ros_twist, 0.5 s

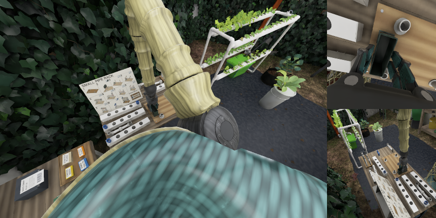R 488 -428 78, 0 -1 -100, -36 -93 0, 48. Base. Camera 94 -58 852, 33 -44 -83, -80 -60 0

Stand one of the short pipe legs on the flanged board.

twist: {linear: {x: -0.001, y: 0.001, z: 0.189}, angular: {x: 0.00, y: 0.00, z: 0.00}}
gripper: {position: 0.048}
cmd_vel: {linear: {x: 0.000, y: 0.000}, angular: {z: 0.000}}
